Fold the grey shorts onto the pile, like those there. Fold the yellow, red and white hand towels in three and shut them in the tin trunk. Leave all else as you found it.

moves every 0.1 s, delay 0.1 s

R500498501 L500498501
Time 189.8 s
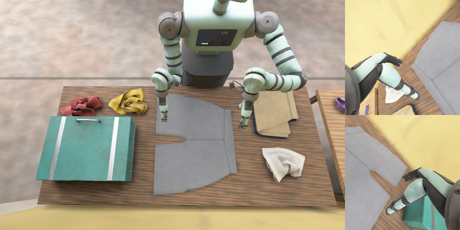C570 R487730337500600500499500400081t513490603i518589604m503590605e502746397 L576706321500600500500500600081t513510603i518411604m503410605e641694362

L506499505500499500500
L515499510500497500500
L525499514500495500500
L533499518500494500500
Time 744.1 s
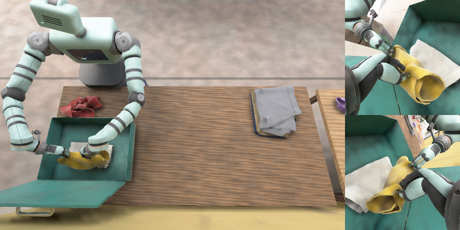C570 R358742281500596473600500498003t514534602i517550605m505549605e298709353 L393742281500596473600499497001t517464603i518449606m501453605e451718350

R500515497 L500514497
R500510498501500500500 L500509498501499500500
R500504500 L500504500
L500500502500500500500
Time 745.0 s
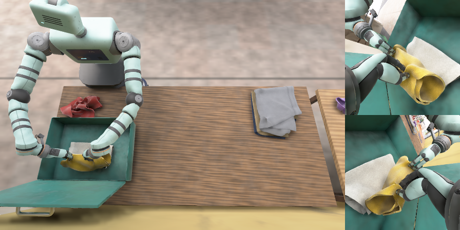C570 R358749279500597476600499498003t514534602i517550605m505549605e302712352 L393749279500597476600499498001t517464603i518449606m501453605e447720350

hold
R500501503501500500500 L500501503
R500505505 L501505505501500500500
R500509506502501500500 L501509506502500500500
R500511507503501500500 L501511507503500500500
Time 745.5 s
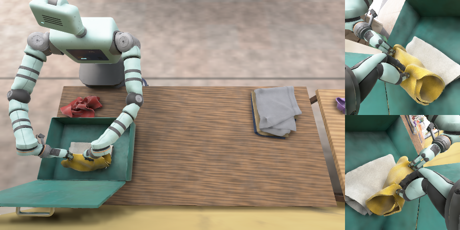C570 R358751280500597477600499498003t514534602i517550605m505549605e301714352 L393751280500597477600499498001t517464603i518449606m501453605e448722351

R500512508503500500500 L501512508503500500500
R500511509503500500500 L501511509503500500500
R501510510503500500500 L501511509503500501500
R500510510502500500500e499503501 L501511509503500501500
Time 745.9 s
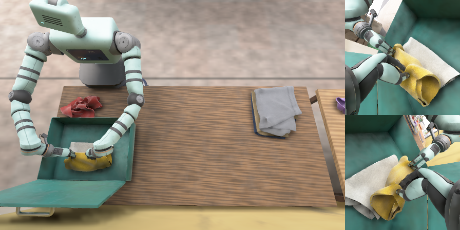C570 R358757283500598482600499497003t514534602i517550605m505549605e300717353 L394757283500598482600500497001t517464603i518449606m501453605e449726352

R500510510502500500500e498503501 L500509510502500500500
R500509510503500500500 L500509511502500500500
R500509511503500500500 L501509511503500500500
R500509512502500500500 L501509512503500500500
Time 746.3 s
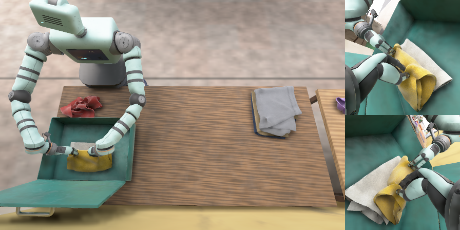C570 R358762287500599486600499497003t514534602i517550605m505549605e298719354 L394762287499599485600500497001t517464603i518449606m501453605e451729354

R499509512502500500500 L500509512502500500500
R500508513503500500500 L500508512502500500500
R500507513 L500508513502500500500
R500508512502500500500 L500508513502500500500
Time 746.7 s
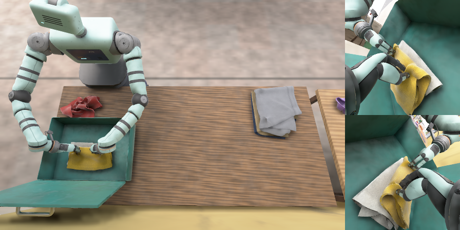C570 R358767292500599489600499497003t514534602i517550605m505549605e295721356 L394767291500599489600500497001t517464603i518449606m501453605e453733356

R500508512 L500507512
R500506511 L501506511501499500500
R500504509501500500500 L501504509
R500502507 L500502507501500500500
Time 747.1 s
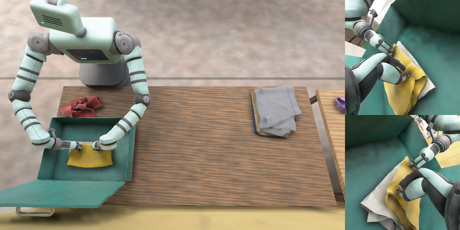C570 R358770296500600491600500497003t514534602i517550605m505549605e292724358 L394770296500600490600500498001t517464603i518449606m501453605e456737358

R500500505 L500501505
hold
R500499501
hold
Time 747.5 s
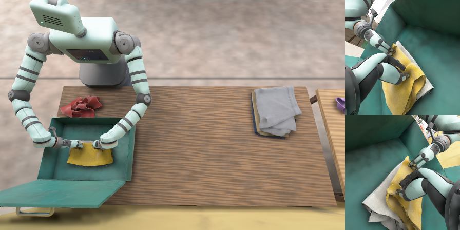C570 R358771298500600491600500497003t514534602i517550605m505549605e292724358 L394771297500600491600500498001t517464603i518449606m501453605e456737358

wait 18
Lt495502500i500499499m502491500
Lt491525502i500492499
Lt490530503m502488502
Lt492527502i500493500m501486502
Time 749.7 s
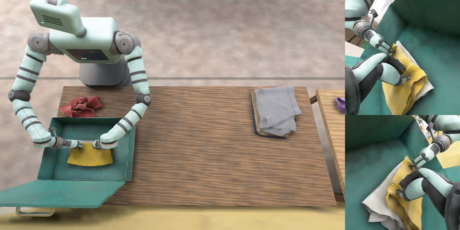C570 R358771298500600491600500497003t514534602i517550605m505549605e292724358 L394771297500600491600500498024t510481605i518444605m503444606e456737358

Lt495519500m500486502
Lt496515498m500487500
Lt498512498m500487499
Lm500488498
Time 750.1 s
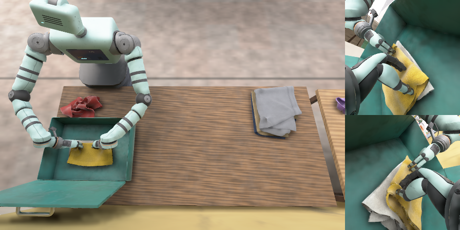C570 R358771298500600491600500497003t514534602i517550605m505549605e292724358 L394771297500600491600500498055t505502605i518441605m503428607e456737358

Lm500489498
Lt500501500
hold
hold
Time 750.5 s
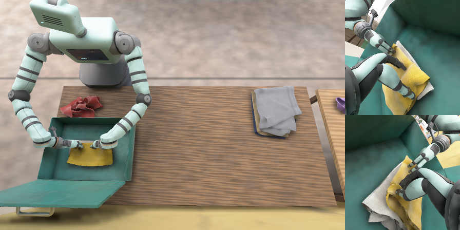C570 R358771298500600491600500497003t514534602i517550605m505549605e292724358 L394771297500600491600500498064t505505604i518441605m503417605e456737358

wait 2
Rt500511496i500492497m499503500
Rt494474502i501509500m499510500
Rt493472502i501509500m499513502
Rt494474502m500514502
Rt496483500m500515501
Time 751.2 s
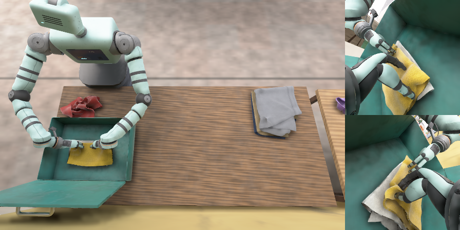C570 R358771298500600492600500497032t508514605i518557605m504559606e292724358 L394771297500600491600500498064t505505604i518441605m503417605e456737358

Rt497488499m500514500
Rt498489499m500513499
Rm500513499
Rt499495499
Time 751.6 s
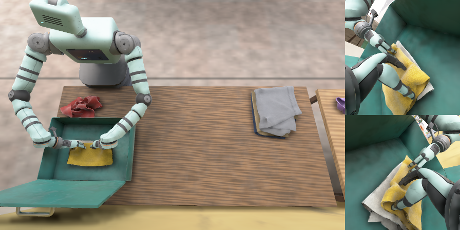C570 R358771298500600492600500497057t505498604i518559605m504576606e292724358 L394771297500600491600500498064t505505604i518441605m503417605e456737358

Rm500505499
hold
hold
R499494501499499500500 L501494501
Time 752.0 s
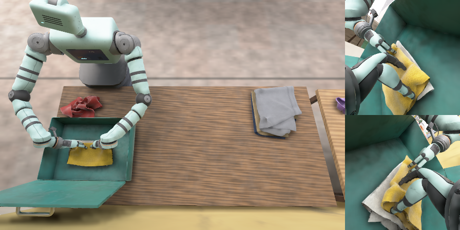C570 R358771298500600492600500497064t504495604i518559605m503583605e292724358 L394771297500600491600500498064t505505604i518441605m503417605e456737358

R497489501 L502490501499500500500
R497485502499499501500 L503486501498499500500
R498483502498498501500 L503483501
R499483500 L502483501498499500500
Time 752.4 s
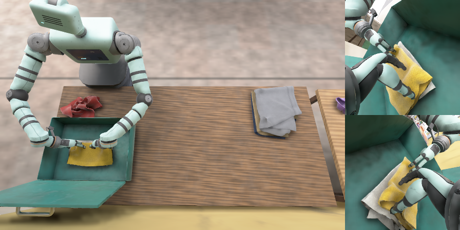C570 R357766298500599489600500499064t504495604i518559605m503583605e290721358 L395766297500599490600500499064t505505604i518440605m503417605e458735358

R499489500499500500500 L501489500
hold
L500498501
hold
hold
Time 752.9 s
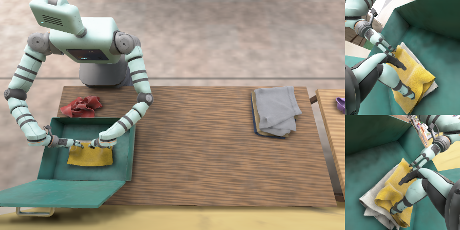C570 R357763297500599489600500499064t504495604i518559605m503583605e290720358 L395763297500599488600500499064t505505604i518440605m503417605e459734358

R501498501t508503501i500497500m500497500 L499498502t508498501i500504500m500504500
R502498501t508509501i500491500m500491500 L498498502t508492501i500509500m500509500
R504498501501500500500t507512501i500489500m500488500 L497498501501500500500t506489500i500511500m500512500
R504498500t503511500i500495500m500488500 L496498501t502491500i500506500m500512500
R504498500501500500500t501510500i500495500m500488500 L496498501501500500500t501491499i500505499m500512500
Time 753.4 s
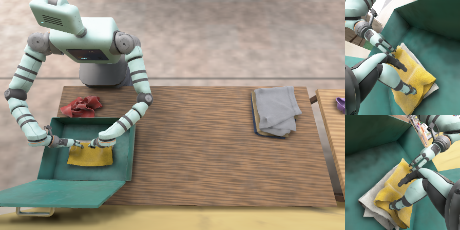C570 R358763297500599489600500499046t512504605i518551606m504573605e291720357 L394763297500599489600500499046t512496605i518449606m503427605e458734357

R504499500501500500500t501510500m500488500 L496498502501500500500t500490500i500502500m500512500
R504499500501500500500t500511500m500488500 L496498502501500500500t500489500m500512500
R504498501501500500500t500511500m500488500 L496498502502500500500t500488500m500512500
R504498501501500500500t500512500m500488500 L496498501t500488500m500512500
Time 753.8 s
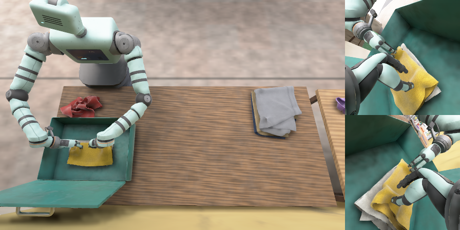C570 R360763296500600491600500499025t513516605i518548606m504559605e293720356 L392763297500600491600500499027t512486605i518452606m503441605e456733356

R504498500501500500500t500512500m500495500 L496498501501500500500t500488500m500505500
R504498500501500500500m500494500 L496498502t500489500m500505500
R505498500501500500500t500506500 L497498502501500501500t500496499i500503499
R505498500501500500500t500504499i500498499m500498499 L497498501t501487495i499510496m500507498
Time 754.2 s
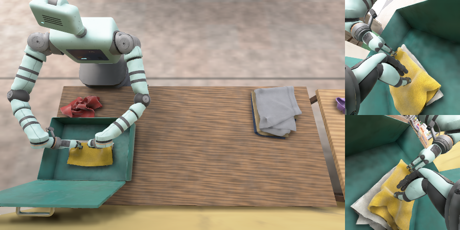C570 R361763296500600493600500499008t513528605i518548606m504550606e296719355 L390763297500600493600500499009t513472605i518452606m503450605e455733356

R504498501501500500500t501510497i499494498m500496499 L497498501501500500500t500498499i500501499m500501499
R502498501t500501500i500501500m500499500 L497498502t501489497i500505498m500503498
R501498501 L498498502t501490497i500504498m500502499
R501498501500500500500 L499498501500500500500t502483493i499510496m500505498
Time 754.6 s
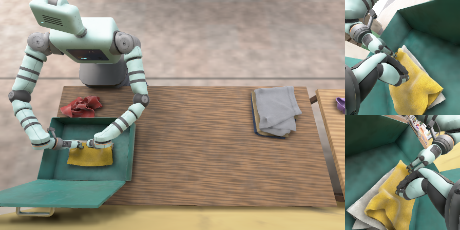C570 R363763296500600494600500499001t513533604i517546605m504547605e297719355 L389763298500600494600500499000t513465602i518457604m503453604e454732355

Ri500501500 Lt500505502i500496502m500498502
Lt501504502i500498501m500497502
Lt501507503i501497501
R500499501 L500499502
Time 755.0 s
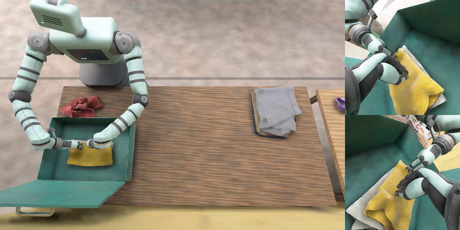C570 R363763296500600495600500499004t513531605i518548605m504547605e297719355 L389763297500600495600500499000t513466603i517454605m503453605e453732355

R501503501 L500503502
R502507502 L499507501i500499500
R501509502 L499509501
R501509501 L499510502
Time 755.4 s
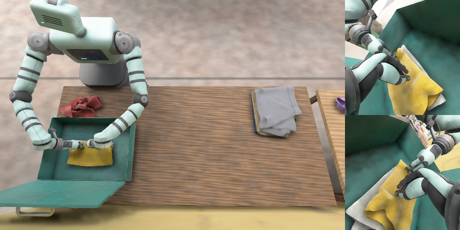C570 R364766296500600495600500500004t513531605i518548605m504547605e298721355 L388765297500600494600500499004t513469605i518453605m503453605e453734356

R502508501 L498509502
R502507501 L498508501
R501504501 L499504501
hold
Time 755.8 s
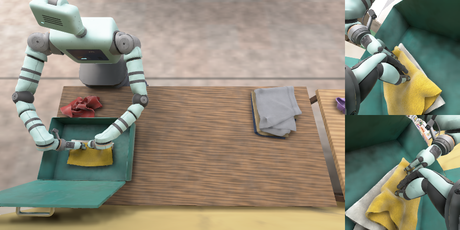C570 R364770296500600495600500499004t513531605i518548605m504547605e299723355 L388770298500600495600500499005t513470605i518452605m503453605e452736357

hold
L501499502
R498498502 L502499502
R496498502 L503498501
R495498502 L504498501
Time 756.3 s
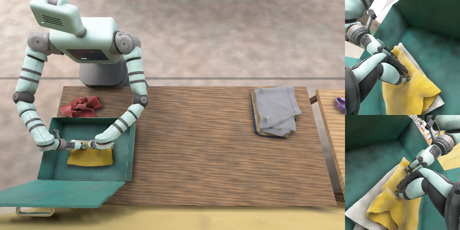C570 R364770296500600495600500499004t513531605i518548605m504547605e298723355 L388770298500600495600500499005t513469605i518452605m503453605e452736357

R495499502 L505499502
R494499502 L505499502
R494498502 L505498501
R494498501 L505498501
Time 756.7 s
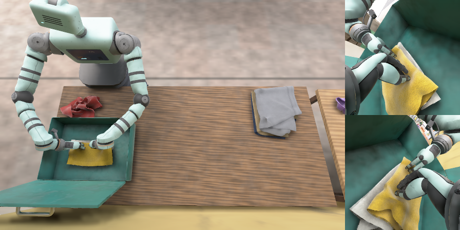C570 R361770296500600495600500499004t513531605i518548605m504547605e297723356 L390770298500600495600500499004t513469605i518452605m503453605e454736357

R494498501 L505498502
R494498502 L506499502
R495498502 L506499501
R495498502 L505498501
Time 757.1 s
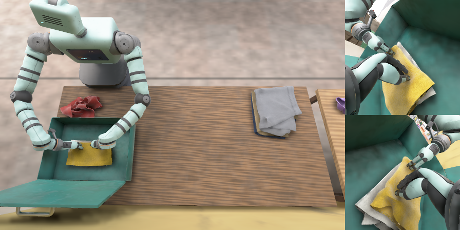C570 R359770296500600494600500499003t513532605i518548605m504547605e295723357 L393770298500600494600500499004t513469605i518452605m503453605e456736358

R494498502501500499500 L505498502t499500499
R494499502 L506499502501500500500
R495499502500500500500t499498500 L506499502t499501500
R495498501 L506498502
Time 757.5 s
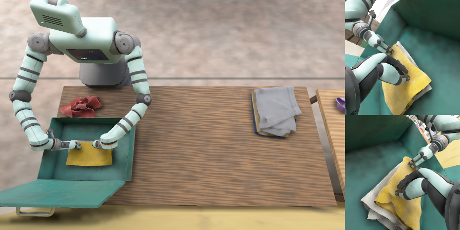C570 R356770296501600495600499499003t513532604i518548605m504547605e293723357 L395770298500600495600500499003t513468604i518452605m503453605e457736358

R495498501 L506498502
R495498502 L506498501
R495498502t500498500 L506499501
R495498502 L506499502
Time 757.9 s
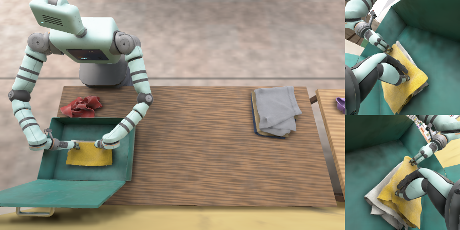C570 R355770297501600495600499500004t512531604i518548605m504548605e292723358 L397770298500600495600500499004t512469604i518452605m503452605e458736359

R495498502 L506498502
R496498501 L506498501
R496498501 L506499501
R496498502t501501500i500499500m500499500 L506499502
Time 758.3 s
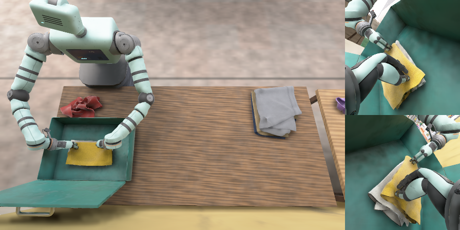C570 R352769297501600495600499500005t512530604i518548605m504548605e291723358 L400770298500600495600500499005t512469604i518452605m503452605e461736359

R497498502t501506499i500497499m500497499 L504498502
R498498501t501510497i500494498m500496498 L503498501t501500500
Rt500500501i500501500m500501500 L502499501
hold
